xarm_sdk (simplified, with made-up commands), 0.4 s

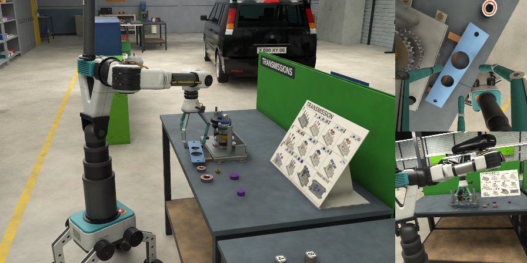R 213 -485 63, 0 0 -100, -81 58 0, 93, tips 0 -53 199, 46 27 199, -46 27 199. Base. Camera -875 -1723 665, 64 70 -32, 74 -67 0
arm.set_servo_cartesian([212.6, -484.6, 62.5, 179.8, 0.0, -125.7])
arm.set_gripper_position(453)
arm.move_thumb(0.0, -53.1, 199.3)
arm.move_index(45.7, 26.5, 199.3)
arm.move_middle(-45.9, 26.8, 199.4)
base.move(0.0, 0.0, 0.0)

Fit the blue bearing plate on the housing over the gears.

arm.set_servo_cartesian([223.9, -485.3, 49.2, 179.9, 0.0, -126.6])
arm.set_gripper_position(456)
arm.move_thumb(0.0, -53.2, 199.2)
arm.move_index(46.0, 26.8, 199.3)
arm.move_middle(-46.2, 27.0, 199.4)
base.move(0.1, 0.1, 0.0)
